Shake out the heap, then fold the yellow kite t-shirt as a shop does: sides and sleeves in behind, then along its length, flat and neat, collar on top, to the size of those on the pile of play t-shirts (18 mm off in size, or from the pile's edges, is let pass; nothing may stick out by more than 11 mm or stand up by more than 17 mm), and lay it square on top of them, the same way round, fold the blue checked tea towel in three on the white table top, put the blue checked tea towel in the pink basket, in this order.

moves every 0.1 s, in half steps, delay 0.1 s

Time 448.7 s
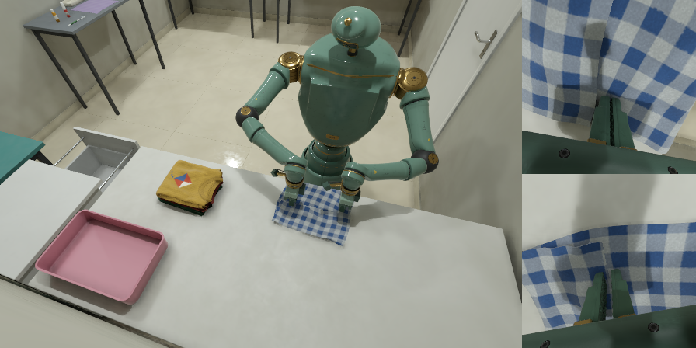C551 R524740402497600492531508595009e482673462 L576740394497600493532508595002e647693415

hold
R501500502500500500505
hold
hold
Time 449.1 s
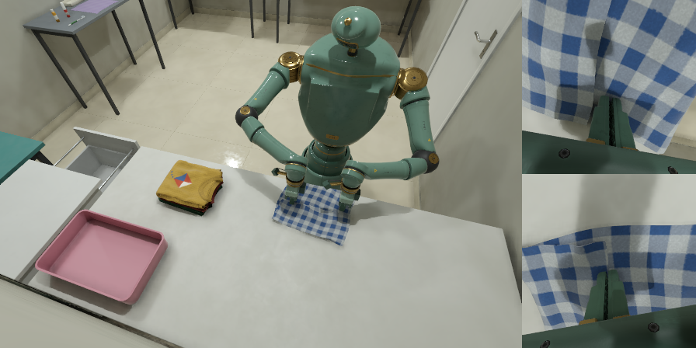C551 R525740402497600492531509595003e482673462 L576740394497600491532509594003e648693415

hold
hold
hold
R500486500500500500495 L502488499500500500495
R499474498 L500474497
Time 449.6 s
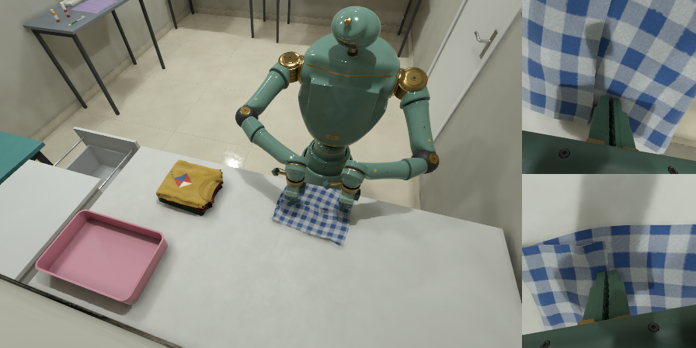C551 R525740402497600492531509595003e481673462 L576740394497600492532509594003e648692415

R496472495 L499472496
R497480492498500501500 L497478492498500501500
R489488481490500503500 L493488473491500504500
R480496470482500506500 L486496451482500506500
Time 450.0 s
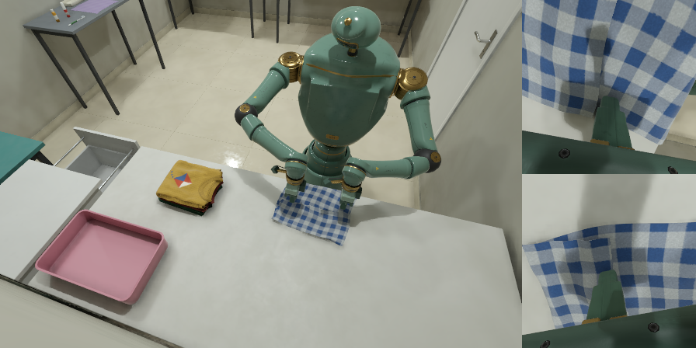C551 R524735400497599490531510594000e481671462 L575734392497599490532510594000e647690414

R469500458479500505500 L477500425479500505500
R459498448478500507500 L473498403478500507500
R456498443478500507500 L471498394476500508500
R457500445478500507500 L471496397476500508500
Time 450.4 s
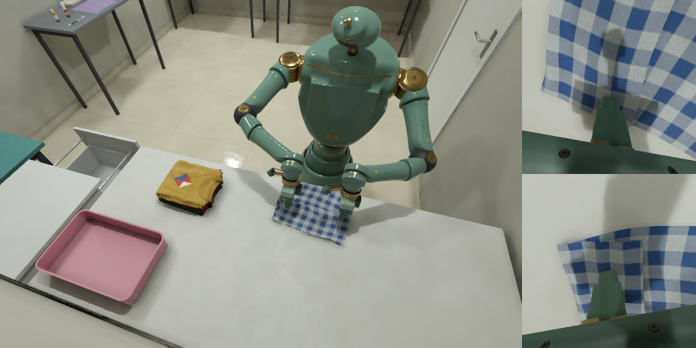C551 R515735389491596474530528591000e480672463 L570735372492596474530527591000e641690414

R464500455476500508500 L477496415476500508500
R475500466478500507500 L483498440476500508500
R489508481485500504500 L492506466483500508500
R495516494494500502500 L496516488
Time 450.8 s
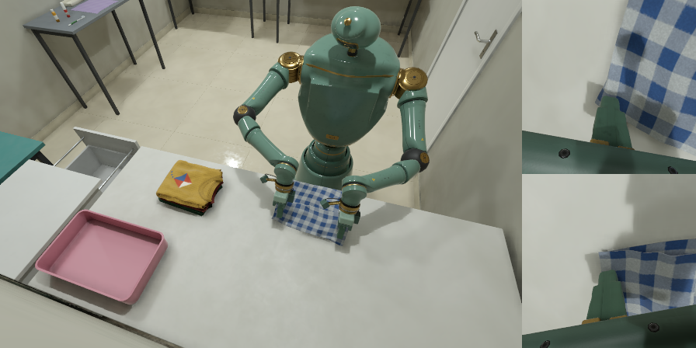C551 R509735382487591461529541587000e479675464 L566734359488591461529541587000e637690414

R498520497 L499520496
R500518497 L498518497
R499510496 L499510496
R498502494 L499502496
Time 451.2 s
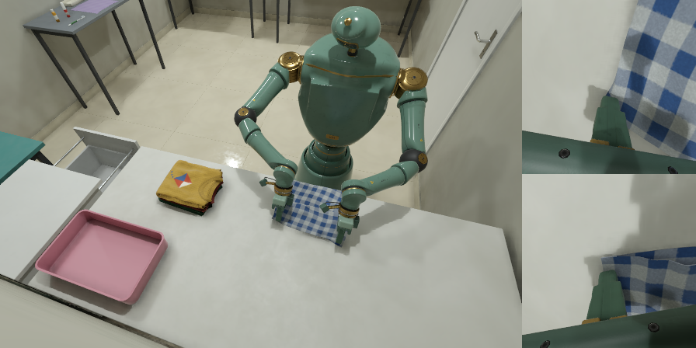C551 R509739381487591460528542586000e480677464 L565739357486591460528542586000e636691415

R497500490 L500500493
R498500484 L497500490
R497500480 L499500488
R496500478 L499500486
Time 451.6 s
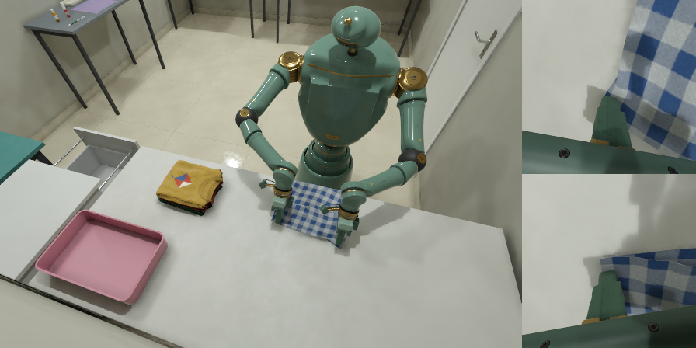C551 R508739378487591460528542586000e482677462 L565739356486591460528542586000e635691415

R497500475 L500500483
R494500472 L500500483
R495500469 L500500483
R494500465 L499500481
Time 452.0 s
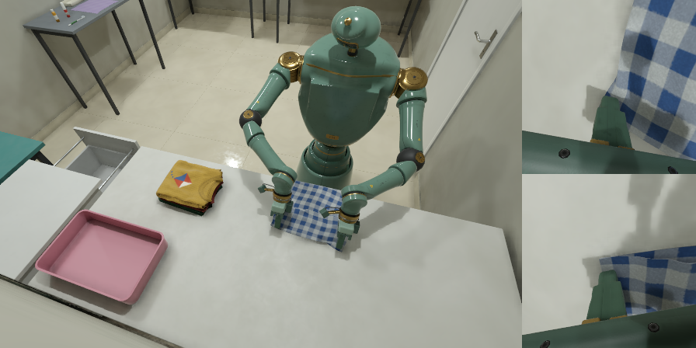C551 R507739372487591460529542586000e487677459 L565739352486591460528542586000e632689414

R494500462 L499500478
R493500460 L498500477
R492500456 L498500474
R492500459 L498500474
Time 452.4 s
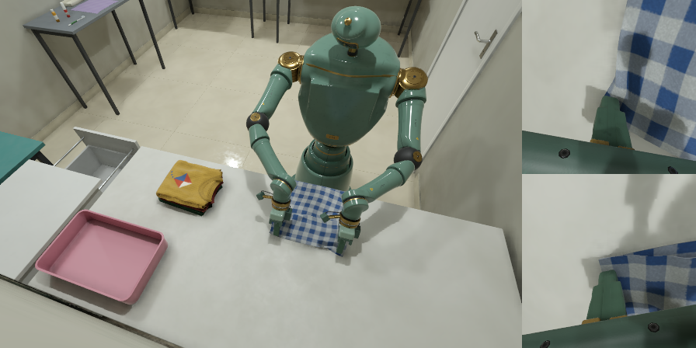C551 R505739364487591461529541586000e497677454 L564739347486591460528542586000e628687414

R495500474 L498500484
hold
hold
R500500500498500501500 L501500502
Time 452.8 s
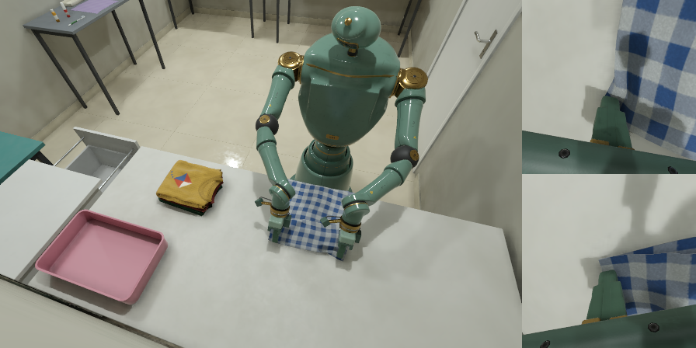C551 R505739359487591461529541586000e501676452 L564739344486591460528542586000e626686414

hold
hold
hold
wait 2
R498500497 L500500500
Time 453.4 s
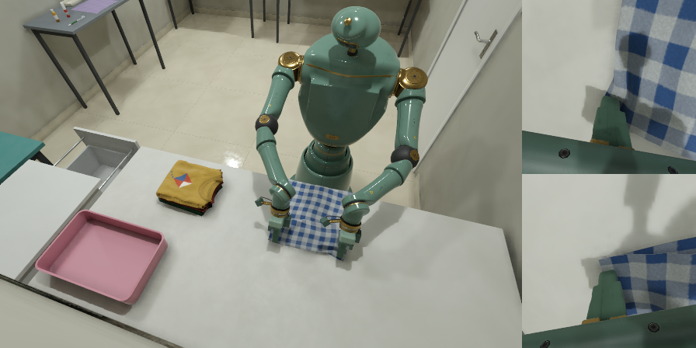C551 R505739359487591460528542586000e501676452 L564739344486591460528543586000e626686414

R498500494
R500500493
R499498496500500500514 L500498500500500500514
R500488500500500500507 L500490500500500500507
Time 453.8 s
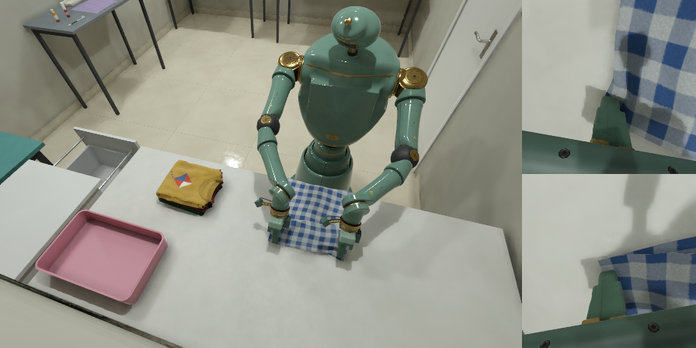C551 R504739358487591460528542586000e504676451 L564739344486591460528542586000e626686414

R501484504500500500497 L500478500500500500510
R500472507 L500472500
R503466510497500500508e470482507 L501468502500500500506
R506472518493500500500e455484516 L503472510494502502500
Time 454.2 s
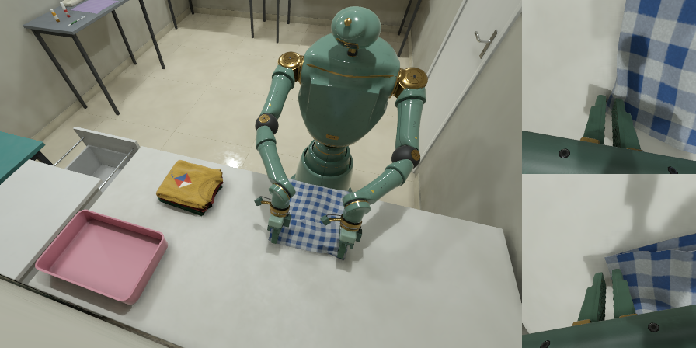C551 R505734359487591460528542586014e499674452 L564734344486591460528542586015e627684413

R509480528488498501505 L505480521489502506504
R513484545486498501500 L512486536486502508500
R517484560486498501504 L518484551486502508504
R520484575486498501500 L523484568486502508500
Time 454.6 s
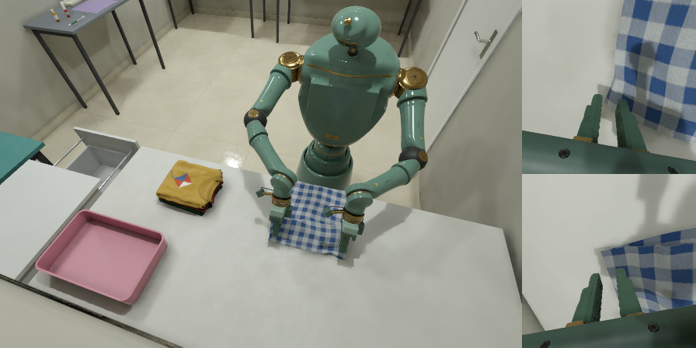C551 R507730366486586451527551582023e484673460 L566730350482586452527551582023e640689414

R524484582486496501504 L526486575488502507505
R525488591486496501500 L528490584489502508500
R527490594486498501505 L528490589489504508504
R529490596486498501500 L529492590486504508500
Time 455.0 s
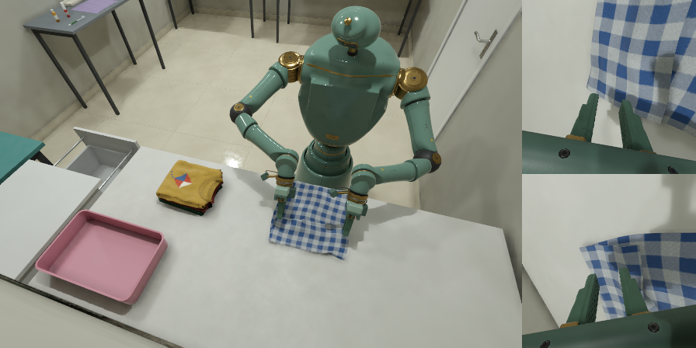C551 R512727384486580441525560576032e471674471 L572727366476580444525560576032e656695418

R526490593486498501504 L530494587488502507504
R525494588486498501500 L528496584488502507500
R524494579484498502500 L524496577486502508500
R522498573481498504500e488522531 L524500572482502509500
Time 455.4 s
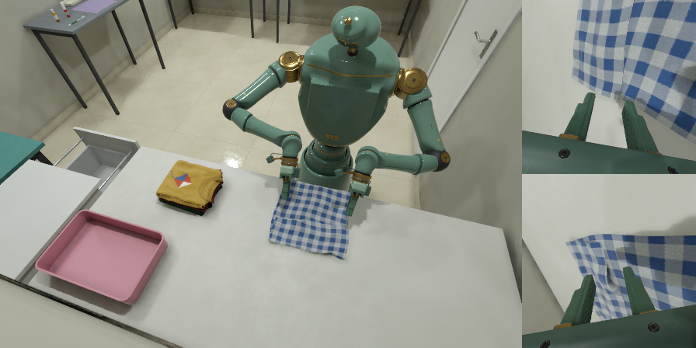C551 R518725405487571431522570568036e465678481 L579725386470571436522570567036e667700425

R522502571478498507503e493530530 L522502571479502508503
R524504572475498506500e498542531 L524504572476502508500
R523506575473498507500e503550535 L525508574474502509500
R524510572473500507500e508554534 L523512575474502509500
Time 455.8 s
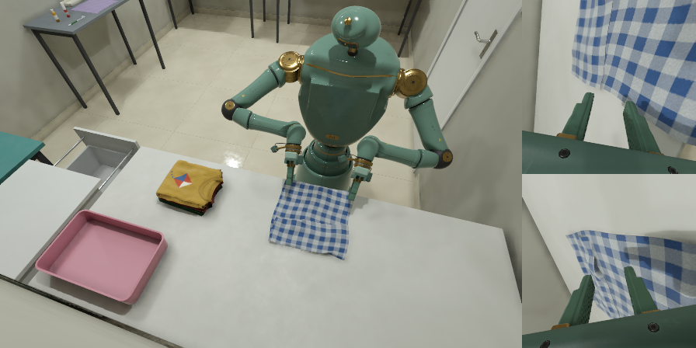C551 R523726419485559421518581556039e464686488 L583726400465558427519581556039e675706433

R524512569473500507503 L524514572474504509504
R522516563473498507500 L520518565474504509500
R518518554472498506500 L517520557474502509500
R513518540472498506500 L512518543474502509500e515510526
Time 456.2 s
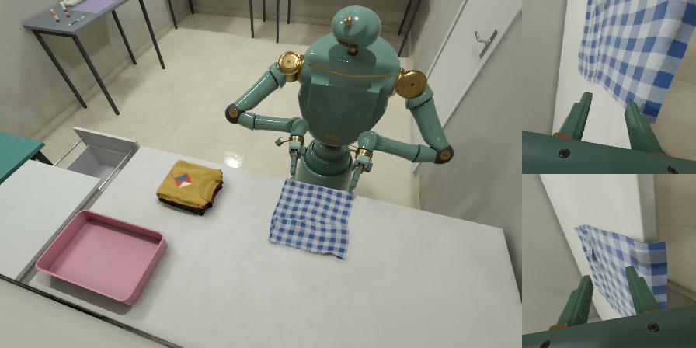C551 R528729434483539409512592537042e467697496 L589729416459539417513592537043e681710443

R509518528475498506500 L510518530476502511500
R506520518482500506500 L506520518483502508500
R504522509491500504505 L503524510490502503504
R502526506494500502500e509512496 L502526506493500500500
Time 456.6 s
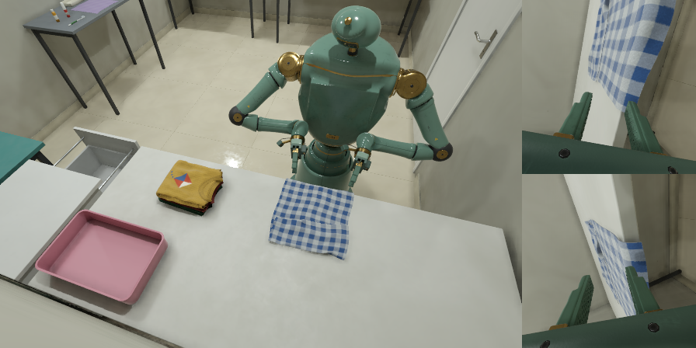C551 R530733439483526405508597525042e470702499 L590733420457526414508596525044e683711447

R501528504494500502497 L501526504494500502497
R501530502494500502500 L500528503494500502500
R502528503496500501500 L501528502494500502500
R501518502 L502518503
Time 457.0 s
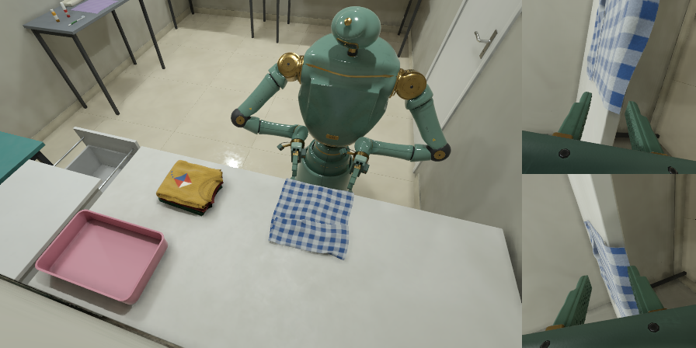C551 R530739439483521404507598520047e472705499 L590739421457521412507598520044e682713448

L501506502
hold
hold
hold
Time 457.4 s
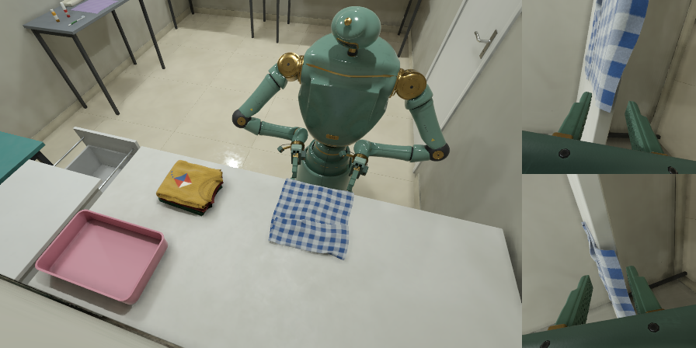C551 R530741439483521404507598520044e472705499 L590741421457520412506598519044e682713449

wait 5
R498504497 L496500485
R494510492 L493500473
R494510482 L490500473
R493504473 L492498479e492492483
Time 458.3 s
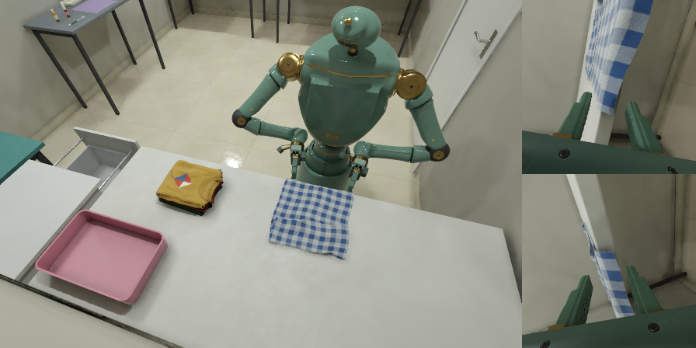C551 R529742438483521404507598520044e472705498 L589741417457520412506598519044e681713447

R491500472 L495498484
R491500477500500500494 L497500490500500500495
R496496488 L499498496
R499494498500500500494 L500494500500500500494
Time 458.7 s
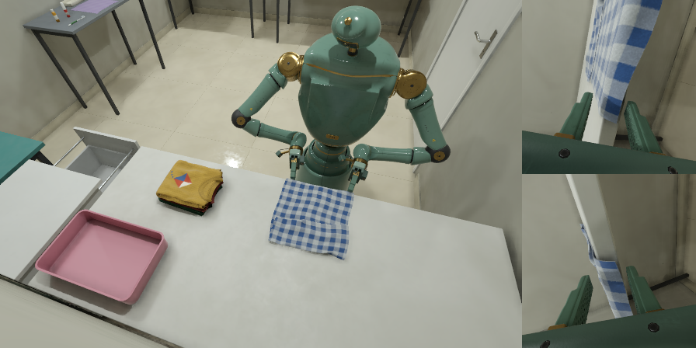C551 R527742432483520404507598520038e471703496 L588741414457520412506598519039e680712445

R500490503 L501490502
R501486504500500500494 L501490504500500500495
R502484506e496494495 L501488504
R502484506500500500495 L501488504500500500494
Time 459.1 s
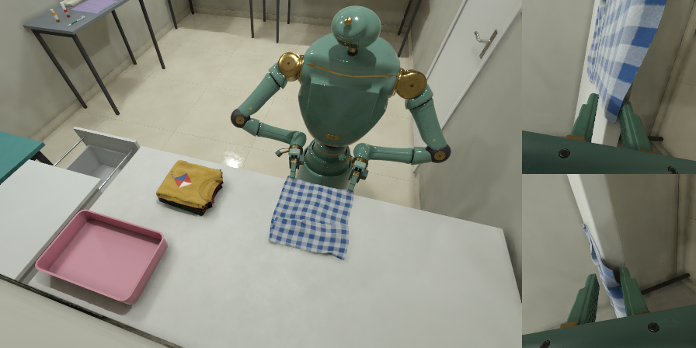C551 R527740433483521404507598520027e470702496 L588739415457520412506598519028e681712445

R502486503 L502490503
R501492502500500500493 L502494503500500500494
R502498503 L501500504
R501502504500500500494 L500504503500500500494
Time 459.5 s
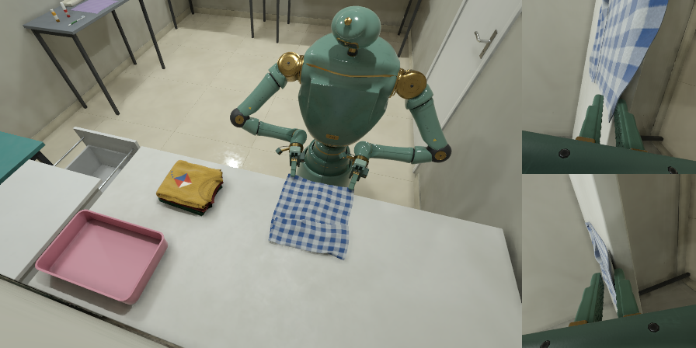C551 R528738434483521404507598520015e470701496 L588737415457520412507598520016e681711445

R500506503 L501506502
R501510502498500501491 L501508502500500500491
R501508502 L501508502
R501506502500500500500 L500506503
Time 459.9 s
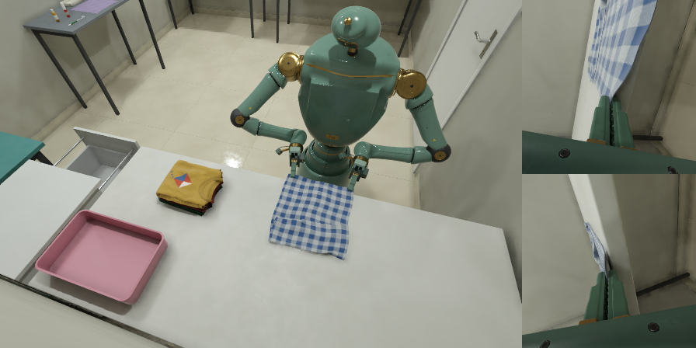C551 R528740434483520404506598519002e471702496 L589739416457521412507598520002e681712445

hold
hold
hold
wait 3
R497482492504500499500 L498484491504500499500
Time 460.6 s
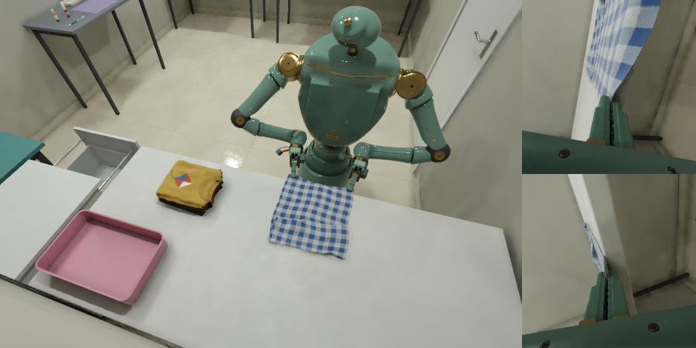C551 R528740434483520404507598520002e471703496 L588739416457520412507598519002e681712445

R494466482509500498500 L494466482509500498500
R492458476510500497500 L492458476510500497500
R491456477512500496500 L494456475512500496500e498480474
R492454479512500496500e481462484 L492454476512500496500
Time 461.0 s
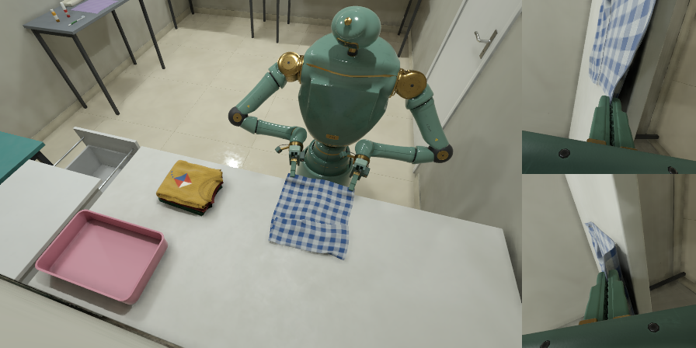C551 R526732430483528406509596527002e467697495 L587731411457528414508596527002e681709441

R492452476512498496500 L492452476514500495500
R491448472515500496500 L491448472515500494500
R491448472516500495500 L490446470516500495500
R489444468520500493500 L489442466518498494500
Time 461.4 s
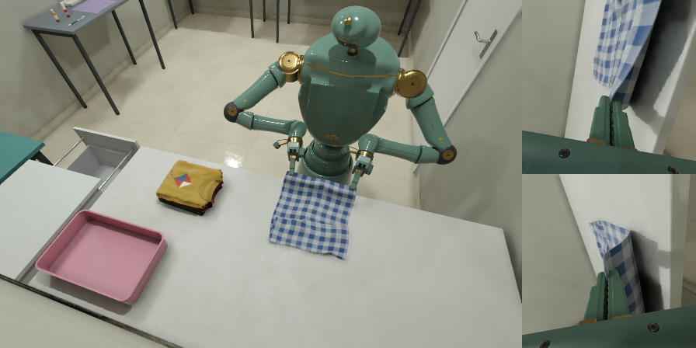C551 R524721424484539409512592537002e464688491 L585720405458539418512592537002e679705436

R488442467521500495500e483438478 L489442466520498493500e473476460
R489438468521500495500 L488438467522500493500e469470455
R491438472522500493500 L490436470522500493500e467470455
R493438480522500493500 L495436479521500492500e465470459
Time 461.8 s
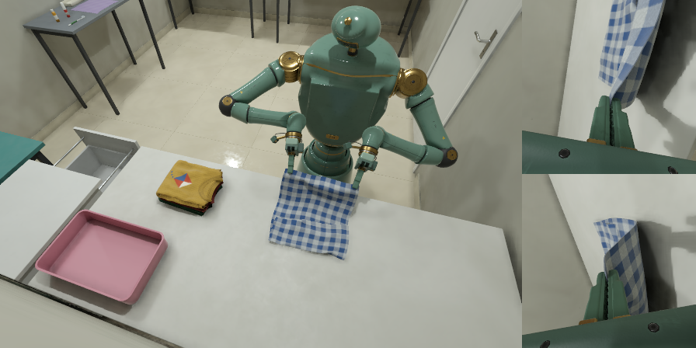C551 R522708417487553416517584551002e461675486 L583707398461553425517584551002e673699427

R493436488521500495500 L496436488520500493500e463464460
R496434495519500496500 L498434497518500494500
R500434500516500495500 L498434501518500494500
R501432504516500495500 L502430503518500494500
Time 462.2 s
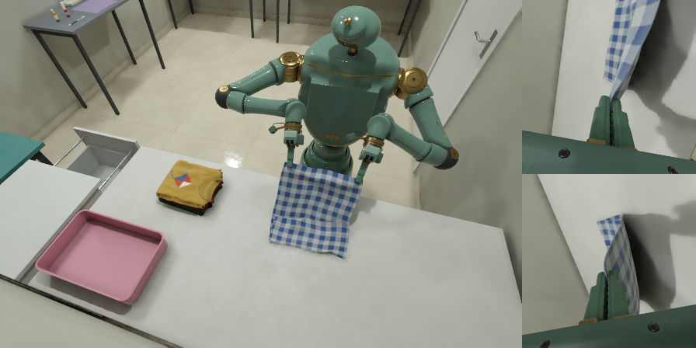C551 R521694415489565425521576562002e460662484 L582693396463564433521576562002e666690418

R499430506518500494500 L502428506518500494500
R500430507518500494500 L503430508518500494500
R503430508516500495500 L503430508518498494500
R504428509515500496500 L503428508516498495500
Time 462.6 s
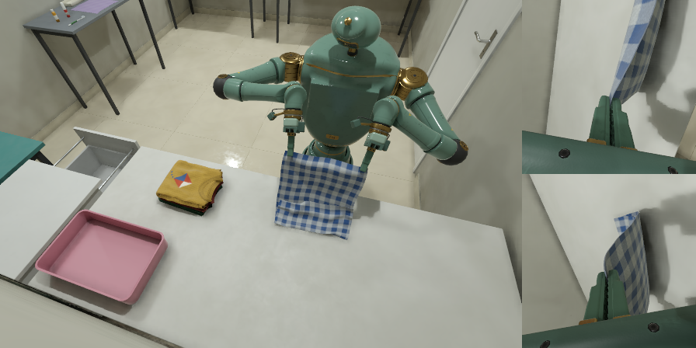C551 R521678416493574433524566571002e461649483 L583678397466574441524567571002e662671410

R503430510513500498500 L503430510515500496500
R503434510510500497500 L504430512512502499500
R503436510510500497500 L504432512509500498500e498434497
R502436513509500498500 L504436512508500497500e493436500
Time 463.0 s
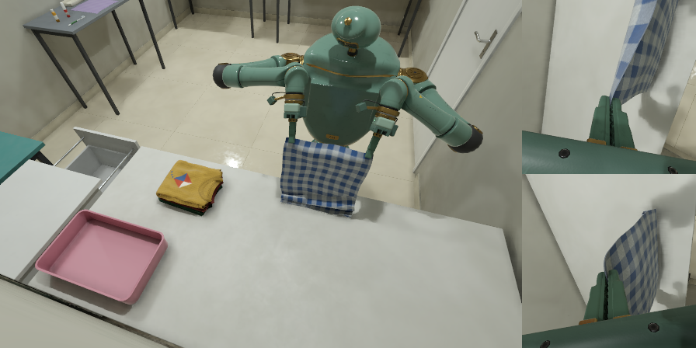C551 R522663418495580440525559577002e463637483 L584663399468579448525560576002e662654409

R504434515506500498500 L505436514506500498500e498438504
R506434518504500499500 L507432520504500499500e499434508
R507434522504500499500 L509432523504500499500
R506434525504502499500 L508432524504500499500
